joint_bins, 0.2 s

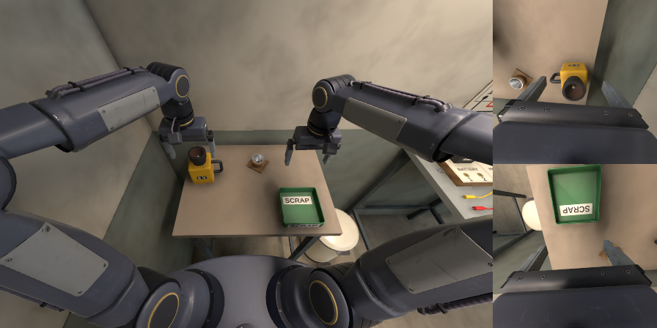R joints -9 9 6 100 -21 77 21, 399 -200 973, 0 0 -100, 0 100 0, 110. L joints -18 15 4 93 -20 81 27, 422 148 992, 0 0 -100, 0 100 0, 110. Torso joints 401. Base. Camera 49 -2 1408, 62 -2 -79, -3 -100 0

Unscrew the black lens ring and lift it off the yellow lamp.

128 128 128 128 128 128 128 255 128 128 128 128 128 128 128 255 128 118 123 142
